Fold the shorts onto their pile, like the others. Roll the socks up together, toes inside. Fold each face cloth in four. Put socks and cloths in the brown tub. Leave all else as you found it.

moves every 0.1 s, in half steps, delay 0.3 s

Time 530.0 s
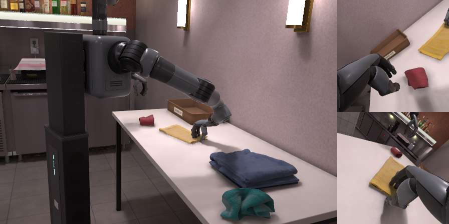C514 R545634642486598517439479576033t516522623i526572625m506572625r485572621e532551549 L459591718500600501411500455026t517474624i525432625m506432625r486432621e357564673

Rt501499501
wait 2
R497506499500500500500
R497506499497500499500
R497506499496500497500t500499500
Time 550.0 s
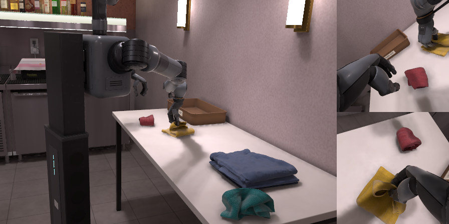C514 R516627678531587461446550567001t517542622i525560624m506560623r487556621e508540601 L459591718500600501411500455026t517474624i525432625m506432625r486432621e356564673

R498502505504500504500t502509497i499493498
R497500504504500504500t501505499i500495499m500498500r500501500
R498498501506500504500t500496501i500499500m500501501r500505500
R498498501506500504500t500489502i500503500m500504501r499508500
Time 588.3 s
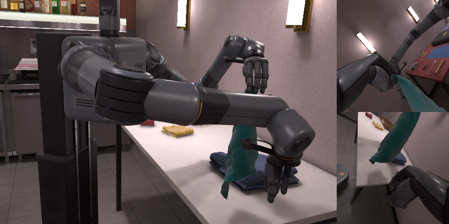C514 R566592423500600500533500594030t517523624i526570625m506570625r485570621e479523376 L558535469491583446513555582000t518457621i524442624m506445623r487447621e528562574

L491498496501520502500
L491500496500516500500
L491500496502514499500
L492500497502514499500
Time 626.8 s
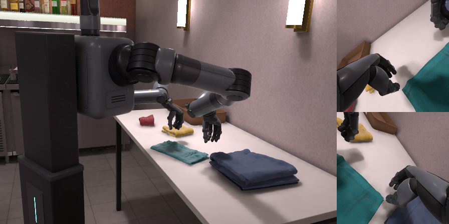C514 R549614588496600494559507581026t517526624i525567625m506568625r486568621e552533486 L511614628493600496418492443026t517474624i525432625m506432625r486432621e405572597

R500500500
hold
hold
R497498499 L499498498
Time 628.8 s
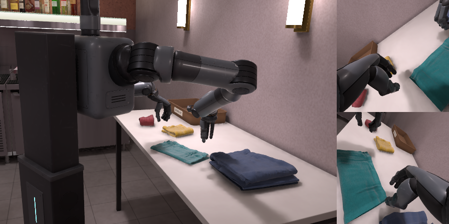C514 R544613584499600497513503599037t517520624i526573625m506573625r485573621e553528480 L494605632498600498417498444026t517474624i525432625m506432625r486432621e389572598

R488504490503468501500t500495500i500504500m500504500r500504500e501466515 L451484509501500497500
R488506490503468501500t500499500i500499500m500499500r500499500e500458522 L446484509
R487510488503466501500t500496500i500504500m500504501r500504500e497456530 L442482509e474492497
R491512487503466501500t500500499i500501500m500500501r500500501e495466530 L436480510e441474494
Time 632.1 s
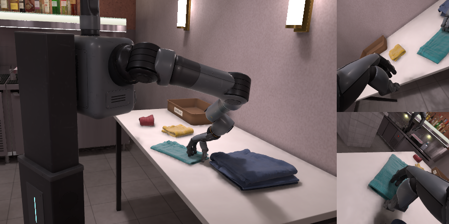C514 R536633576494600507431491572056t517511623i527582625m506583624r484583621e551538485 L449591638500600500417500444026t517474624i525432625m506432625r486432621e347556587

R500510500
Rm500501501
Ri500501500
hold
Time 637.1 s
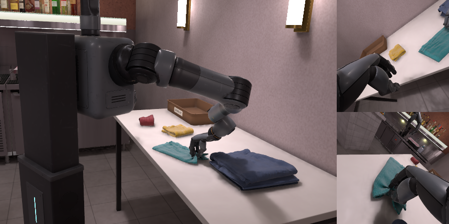C514 R536632577489599511431485571004t517540622i525560624m506560625r487555621e550540483 L449591638500600500417500444026t517474624i525432625m506432625r486432621e347556587

R487470513496500496500 L500502500
R491480509
hold
hold
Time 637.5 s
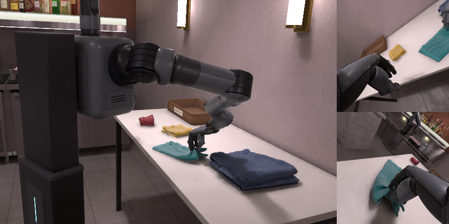C514 R534625579492599508431489572003t517540622i525559624m506560625r487554621e552535484 L449591638500600500417500444026t517474624i525432625m506432625r486432621e347556587

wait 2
R498498501
R494486505498500496500e503480510
R488474513495500494500
R482472518493498495500
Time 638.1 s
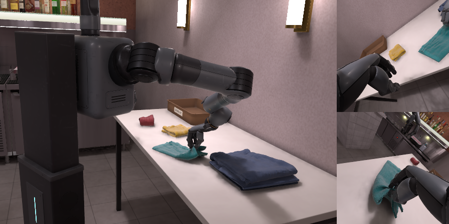C514 R533623580493600507431490572003t517540622i525559624m506560625r487554621e552533485 L449591637500600500417500444026t517474624i525432625m506432625r486432621e347556587

R477474521492498493500
R475474526490500489500
R470476529489500488500m500492497
R466482531487500488500i499487496e488468551
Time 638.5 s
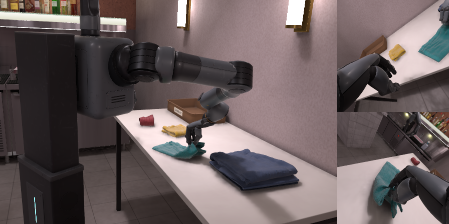C514 R531619582496600504430495572003t517540622i525559624m506560625r487554621e552528488 L449591637500600500417500444026t517474624i525432625m506432625r486432621e347556587

R465488533487500488500e484470557
R466496535487500487500t502518493
R463502534486500485500t502519492i499487495m500492497r500499500
R464502536485500483500t502520492
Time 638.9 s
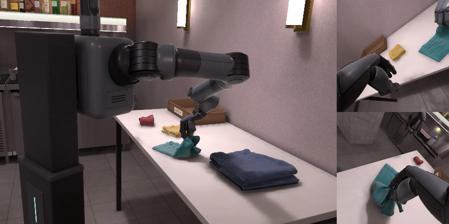C514 R525614588504600495430506572003t517539622i525559624m506559625r487554621e551522497 L449591637500600500417500444026t517474624i525432625m506432625r486432621e347556587

R464510531483500484500
R466510531486500485500r500499500
R470512529487500487500
R473518527487500487500
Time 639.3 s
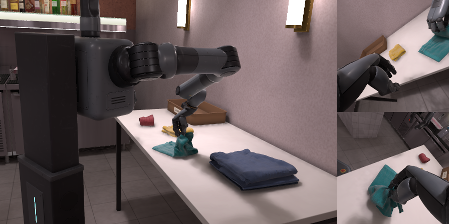C514 R517614595515598484432522570003t517538623i524557624m506559625r487553621e545518511 L449591638500600500417500444026t517474624i525432625m506432625r486432621e347557587

R476522523487500487500
R478526522489498488500
R482528518490498489500e455518540
R489518510494500492500
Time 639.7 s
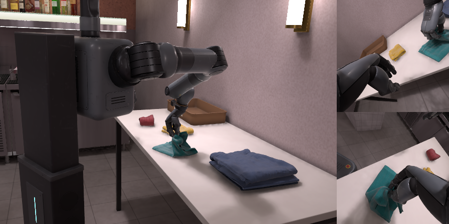C514 R511617601525593473435537567003t517538623i524557624m506558625r487552621e536520524 L449591638500600500417500444026t517474624i525432625m506432625r486432621e347557587

R497506504498500496500
hold
hold
R491502509499500498500
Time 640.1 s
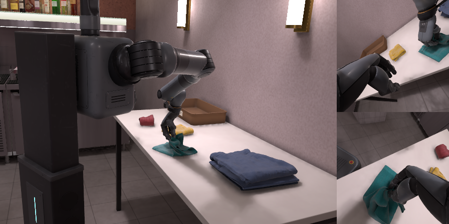C514 R507622604532589467438546563003t517538623i524557624m506558625r487552621e527523532 L449591638500600500417500444026t517474624i525432625m506432625r486432621e347556587

R482506518
R479510522496500497500
R481512521496500497500
R484512517
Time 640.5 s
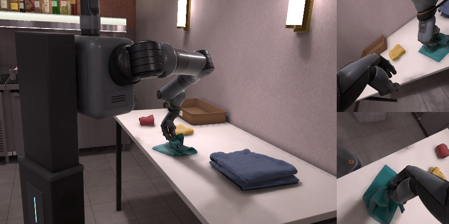C514 R507622605533588466439547563003t517538623i524557624m506558625r487552621e526524533 L449591637500600500417500444026t517474624i525432625m506432625r486432621e347556587

R487510513499500498500
R486512512
R488514511
R490516512
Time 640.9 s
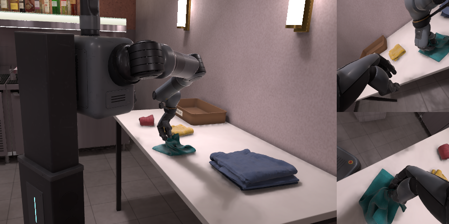C514 R503624609534587464439549562003t517538623i524557624m506558625r487552621e520528537 L449592638500600500417500444026t517474624i525432625m506432625r486432621e347556587

R490514512
R494508505
hold
R502500499
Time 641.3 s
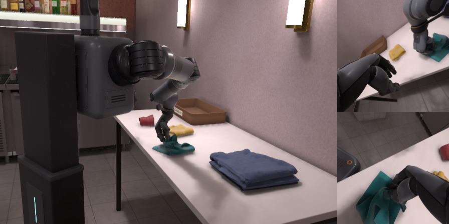C514 R500628612535587464440550562003t517538623i524557624m506558625r487552621e515532539 L449591638500600500417500444026t517474624i525432625m506432625r486432621e347556587

hold
Rm500493497
R500500500501500502500t502516494i499491497m500494498r500501500
R500500500504500503500t500504498i500498499m500499499r500505500
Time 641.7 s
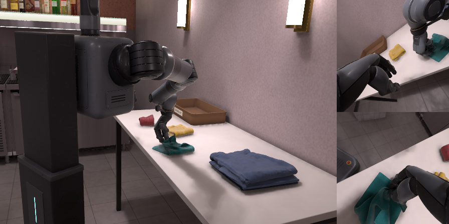C514 R499629613535587464440550562003t517538623i524557624m506558625r487552621e513533539 L449591638500600500417500444026t517474624i525432625m506432625r486432621e347556587

R500500500504500504500t500497501i500502501m500502500r499508500
R498500501504500504500t500495501i500504501
Rt500493501i501506501m500504500r499506500
R497500504504500503500t500495500i500503500m500502500r500503500
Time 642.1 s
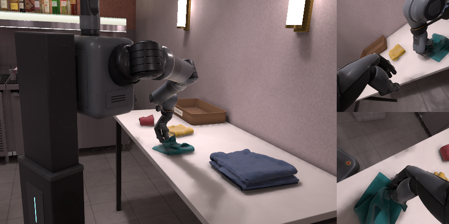C514 R499629613534587465439549563004t517537623i524557624m506558625r487553621e514533539 L449591638500600500417500444026t517474624i525432625m506432625r486432621e347556587

R497500504504500504500t500495500i500504500m500505500r500505500
R496500502504500504500t500499500i500501500m500501500r500502500
R496500502504500503500t500496500i500505500m500505500r500505500
R497500504504500504500t500499500i500502500m500502500r500502500
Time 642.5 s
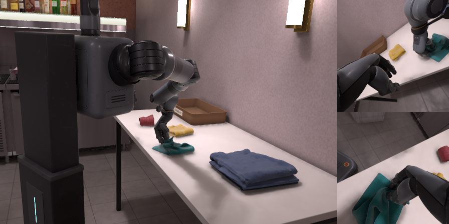C514 R499629613532589467438546564013t517532624i525562625m506561625r486561621e516533538 L449591637500600500417500444026t517474624i525432625m506432625r486432621e347556587

R494498505505500506500t500496500i500504500m500504500r500504500e505496497
R492498506509500509500e511496495
R490496512513500512500e515500490
R490496512513500513500e515502490
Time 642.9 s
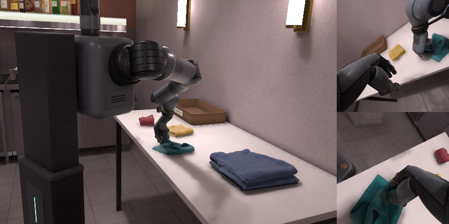C514 R498629614529591470437542565020t517528624i525565625m506565625r486565621e517534537 L449591637500600500417500444026t517474624i525432625m506432625r486432621e347556587

R490494507513500513500e521502485
R493488504513500513500e527498482
R497478499513500512500
R503468496510500511500
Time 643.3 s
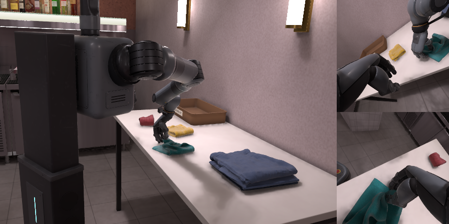C514 R496629616522595477434532568026t517525624i525568625m506568625r486568621e520533536 L449592638500600500417500444026t517474624i525432625m506432625r486432621e347556587

R504462494510500511500
R506460490510500511500
R514460479510500511500
R525460470510500511500
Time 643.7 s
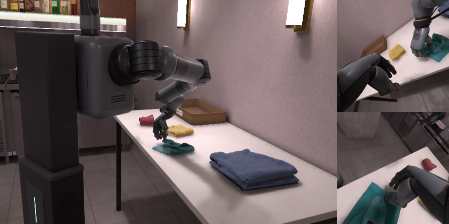C514 R495624617513598487431518570026t517525624i525568625m506568625r486568621e526531531 L449591638500600500417500444026t517474624i525432625m506432625r486432621e347556587

R535458458510500511500
R539460453510500511500e551476436
R525474470506500508500
R508492489
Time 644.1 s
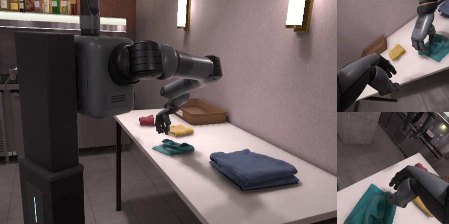C514 R497615613505600495430507571026t517525624i525568625m506568625r486568621e536527523 L449592638500600500417500444026t517474624i525432625m506432625r486432621e347556587

hold
hold
hold
hold
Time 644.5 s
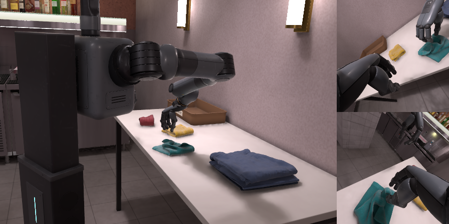C514 R503610607499600501430499572026t517525624i525568625m506568625r486568621e543524514 L449591637500600500417500444026t517474624i525432625m506432625r486432621e347556587

R517502485511504508500t500501500
R534506474520506517500i500499500m500499500r500499500
R542512468524508521500
R538514469524508521500t500502500i500498500m500499500
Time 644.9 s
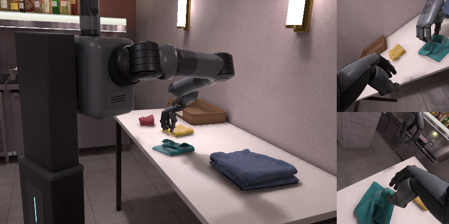C514 R503610607500600500430500572026t517525624i525568625m506568625r486568621e543524514 L449592638500600500417500444026t517474624i525432625m506432625r486432621e347556587

R535518476524508521500m500499500r500499500
R530520480523508520500
R528524484522506518500
R527528487522504518500
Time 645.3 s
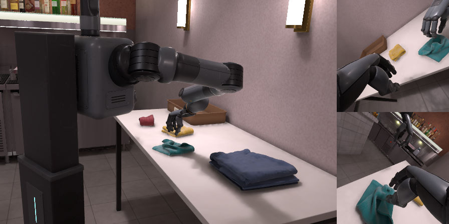C514 R510612602486598517436478573024t517526624i525567625m506567625r486567621e549533499 L449591637500600500417500444026t517474624i525432625m506432625r486432621e347556587

R525534487521504519500
R521538489520504517500e465570475
R513534495517502512500
R505530497513502507500
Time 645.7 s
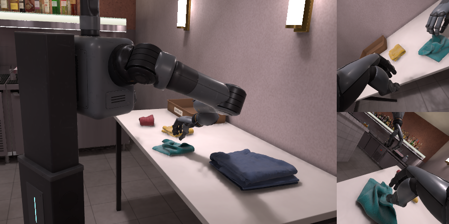C514 R516617599474590534444457571022t517528624i525566625m506566625r486567621e547549486 L449591638500600500417500444026t517474624i525432625m506432625r486432621e347556587

R500528500506502504500
R498524501
R498514501
R498508501500500500500
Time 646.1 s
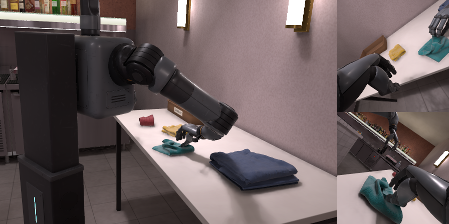C514 R519624598466583545450444566022t517528624i525566625m506566625r486566621e540562482 L449591638500600500417500444026t517474624i525432625m506432625r486432621e347556587

R496504504
R493500508
R491500513
R489500514
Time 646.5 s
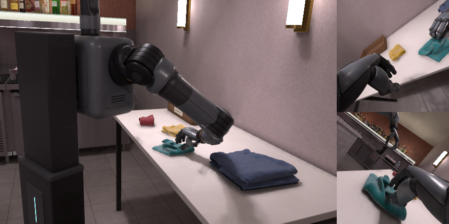C514 R519627598466582546451443565022t517528624i525566625m506566625r486566621e538565483 L449591637500600500417500444026t517474624i525432625m506432625r486432621e347556587

R491500509
R497498504
hold
hold
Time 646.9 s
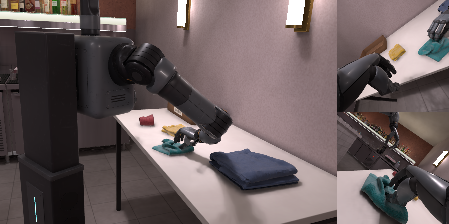C514 R517628600466582546451443565022t517528624i525566625m506566625r486566621e537565485 L449591637500600500417500444026t517474624i525432625m506432625r486432621e347556587

R500500500499500498500
R498502501493500495500
R497504504486500489500
R497506504482500487500
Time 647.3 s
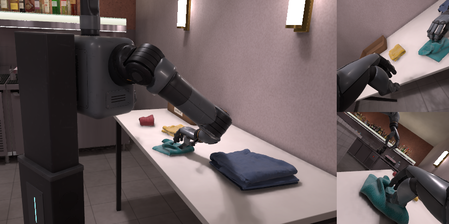C514 R517628601466582546451443566022t517528624i525566625m506566625r486566621e537565485 L449591637500600500417500444026t517474624i525432625m506432625r486432621e347556587

R497506504482500487500m500499500r500499500e525454528
R497508504482500487500
R497506504482500487500t500501500i500499500
R497506504480498488500
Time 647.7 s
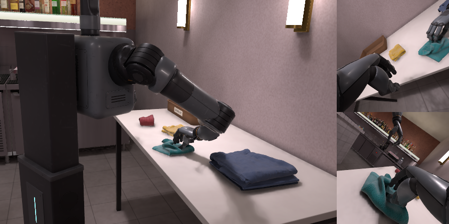C514 R516629601471588539447452570022t517528624i525566625m506566625r486566621e540560488 L449591637500600500417500444026t517474624i525432625m506432625r486432621e347556587

R497506504482498487500
R499504503489500492500
hold
Rt500499500
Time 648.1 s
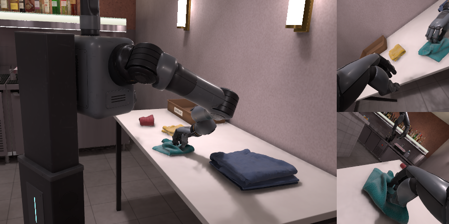C514 R516630602480595526443467575020t517529624i525565625m506565625r486566621e544550495 L449591637500600500417500444026t517474624i525432625m506432625r486432621e347556587

hold
R500502500t500501500i500498500m500498500r500498500
R499504498499500498500t500505499i500495499r501493500
Rt501512497i499492498m500497499
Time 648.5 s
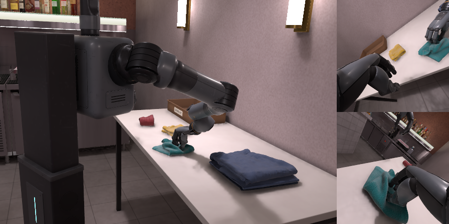C514 R516631602483596521442473577019t517529624i525565625m506565625r486566621e544547498 L449591637500600500417500444026t517474624i525432625m506432625r486432621e347556587

R501502497499500498500t502518494i499489496m500495498
R501504497499500498500t502517494i499490497m500495498r500497500
R502502499500500500500
R501502497504500504500t501509497m500497499
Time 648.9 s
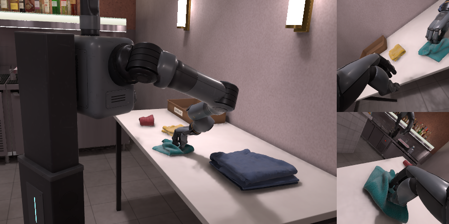C514 R516631602484596521442474577013t517533623i525561624m506564625r486560621e545547498 L449591638500600500417500444026t517474624i525432625m506432625r486432621e347556587

R503502496507500505500t501509497i499493498m500497499r500499500
R503502496507500505500t501510497r500498500
R501500497507500505500i499492497m500497499
R502500499507500505500i499491497m500497499r500498500
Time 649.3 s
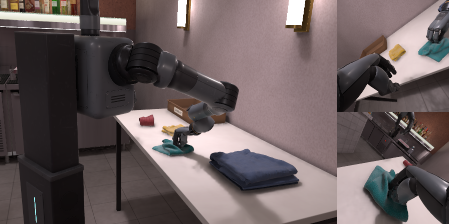C514 R516631601484596522442473577001t517541620i524558623m506560623r486558621e544548497 L449591638500600500417500444026t517474624i525432625m506432625r486432621e347556587

R502502499507500505500t502510496m500496499
R501502497507500505500
R501502497504500504500r500499500
Ri499490497
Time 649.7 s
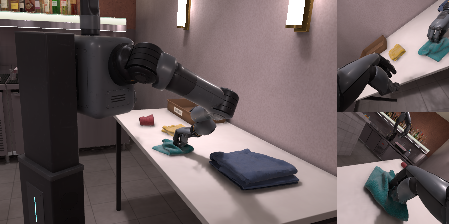C514 R516631601480594527443466575000t517543621i525558624m506559623r487556621e543552494 L449591637500600500417500444026t517474624i525432625m506432625r486432621e347556587

hold
Rr500499500
Rt502511496m500496499
R500500500
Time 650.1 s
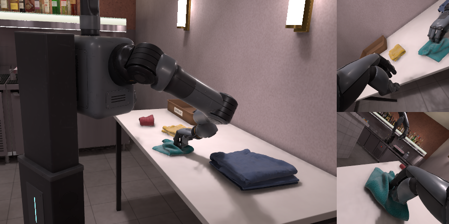C514 R516632601477593530444462574000t517543621i524558624m506558623r487555621e542555492 L449591637500600500417500444026t517474624i525432625m506432625r486432621e347556587

R500498500i499490496r500499500
R501492502498500496500t502512496
R502486504496500496500i499489496r500499500
R503482505493502495500
R504480507493502495500m500496499r500499500
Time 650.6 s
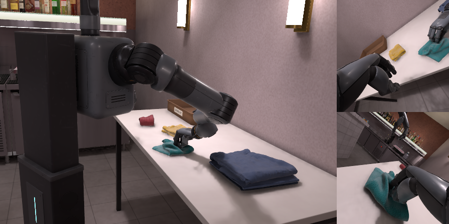C514 R516631601477593530444462574000t517543621i524557624m506558623r487554621e542555492 L449591637500600500417500444026t517474624i525432625m506432625r486432621e347556587

R504478507490500494500t503512495e513456522
R503476510489502492500i499489496r500499500
R501474515488504490500
R500474518487504491500
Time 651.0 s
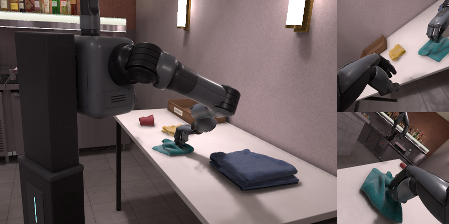C514 R517627602481595525443469576000t516543621i524557624m506557624r487553621e545549494 L449591637500600500417500444026t517474624i525432625m506432625r486432621e347556587

R500472522486502489500m500496498r500499500
R500472522487502491500t503513495
R499482516490502494500
R500494504496502497500
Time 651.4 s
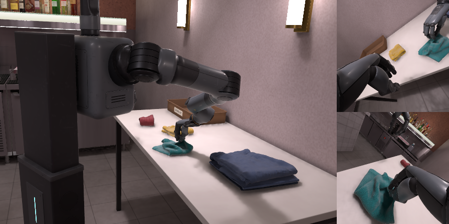C514 R518622605488598517443480580000t516543621i524556624m506557624r487553621e547538501 L449591637500600500417500444026t517474624i525432625m506432625r486432621e347556587

Ri499489496
hold
hold
hold
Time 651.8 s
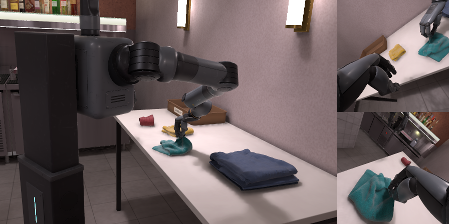C514 R517619607492599511443486581000t516543622i524556624m506557624r487552621e546531507 L449592638500600500417500444026t517474624i525432625m506432625r486432621e347556587

R491500518490500494500
R483502533482498487500e470474564
R480500539479498486500e461476573
R482502536478500484500
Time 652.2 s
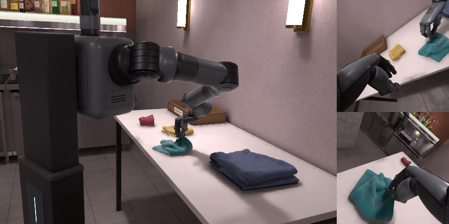C514 R518619607492599512443486581000t516543622i524556624m506557624r487552621e546531506 L449591637500600500417500444026t517474624i525432625m506432625r486432621e347556587

R484504530479500486500
R487506527482500487500
R488514524482500487500m500496499
R488518524482500487500
